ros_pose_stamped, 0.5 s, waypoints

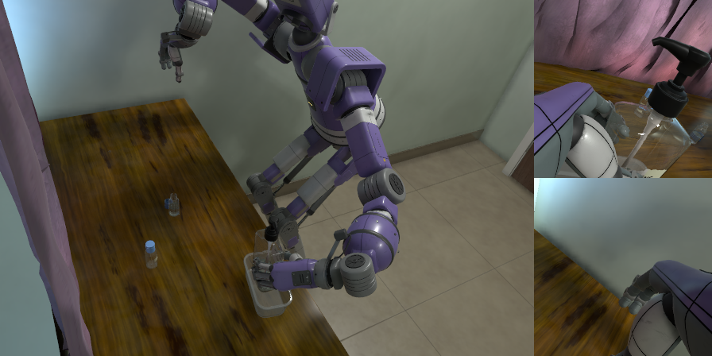R 488 -74 302, 0 0 -100, 14 -99 0, 63, tips 15 8 124, 21 86 126, 4 86 126, -13 86 122. L 451 501 124, 2 -82 -57, -100 -3 1, 45, tips 15 -14 125, 21 -73 126, 4 -74 125, -12 -75 121. Camera 836 1012 958, -41 -61 -67, -88 46 12
right_pose: {position: {x: 0.4875, y: -0.0736, z: 0.3015}, orientation: {x: -0.998, y: -0.068, z: -0.002, w: 0.000}}
right_gripper: {position: 0.0626}
right_thumb: {thumb_x: 0.0146, thumb_y: 0.0081, thumb_z: 0.1239}
right_index: {index_x: 0.0213, index_y: 0.0858, index_z: 0.1256}
right_middle: {middle_x: 0.0038, middle_y: 0.0856, middle_z: 0.1255}
right_ring: {ring_x: -0.0126, ring_y: 0.0859, ring_z: 0.1218}
left_pose: {position: {x: 0.4512, y: 0.5009, z: 0.1242}, orientation: {x: 0.636, y: -0.617, z: 0.331, w: 0.325}}
left_gripper: {position: 0.0450}
left_thumb: {thumb_x: 0.0152, thumb_y: -0.0138, thumb_z: 0.1246}
left_index: {index_x: 0.0206, index_y: -0.0732, index_z: 0.1255}
left_middle: {middle_x: 0.0038, middle_y: -0.0744, middle_z: 0.1254}
left_ring: {ring_x: -0.0124, ring_y: -0.0746, ring_z: 0.1214}

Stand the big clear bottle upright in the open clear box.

right_pose: {position: {x: 0.4874, y: -0.0739, z: 0.3016}, orientation: {x: -0.998, y: -0.068, z: -0.002, w: 0.000}}
right_gripper: {position: 0.0620}
right_thumb: {thumb_x: 0.0147, thumb_y: 0.0082, thumb_z: 0.1239}
right_index: {index_x: 0.0210, index_y: 0.0866, index_z: 0.1251}
right_middle: {middle_x: 0.0041, middle_y: 0.0856, middle_z: 0.1253}
right_ring: {ring_x: -0.0125, ring_y: 0.0857, ring_z: 0.1218}
left_pose: {position: {x: 0.4512, y: 0.5008, z: 0.1090}, orientation: {x: 0.633, y: -0.619, z: 0.330, w: 0.326}}
left_gripper: {position: 0.0298}
left_thumb: {thumb_x: 0.0166, thumb_y: -0.0408, thumb_z: 0.1196}
left_index: {index_x: 0.0196, index_y: -0.0591, index_z: 0.1225}
left_middle: {middle_x: 0.0046, middle_y: -0.0659, middle_z: 0.1224}
left_ring: {ring_x: -0.0121, ring_y: -0.0719, ring_z: 0.1210}
